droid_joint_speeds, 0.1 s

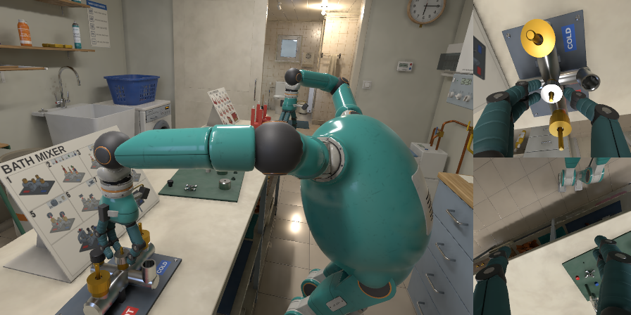R joints 138 93 -81 130 123 -96 -20, 345 -239 201, 0 -1 -100, 4 100 -1, 126, tips 0 -75 146, 12 74 147, -12 74 147. L joints 97 126 -88 87 -68 80 166, 324 659 92, 2 1 -100, -100 -8 -3, 35, tips 0 26 146, 12 -25 146, -12 -26 147. Torso joints 400. Base. Camera -151 974 501, 50 -80 -33, -84 -54 5

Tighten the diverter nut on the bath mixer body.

[0.00, 0.01, 0.00, 0.01, 0.00, 0.00, 0.00, 0.00, 0.000, 0.000, 0.000, 0.000, 0.000, 0.000, 0.000, 0.000, 0.000, 0.00, 0.01, 0.00, 0.01, 0.00, 0.00, 0.00, 0.73, 0.000, 0.000, 0.000, 0.000, 0.000, 0.000, 0.000, 0.000, 0.000, 0.000, 0.000, 0.000, 0.00]
